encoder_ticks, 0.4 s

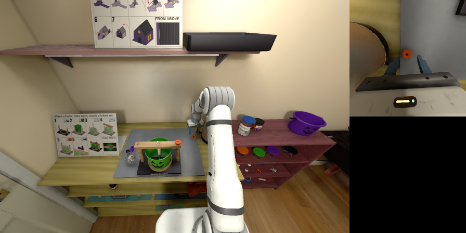R joints 3 43 91 0 46 -11, 652 -33 68, 0 0 -100, -14 99 0, 52. Torso joints 544. Base. Camera 10 146 728, 79 -3 -61, -4 -100 0
2084,2536,3083,2048,2574,1922,52,544,0,0,2048

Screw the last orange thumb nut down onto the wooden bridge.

2086,2544,3084,2048,2566,1921,52,544,0,0,2048
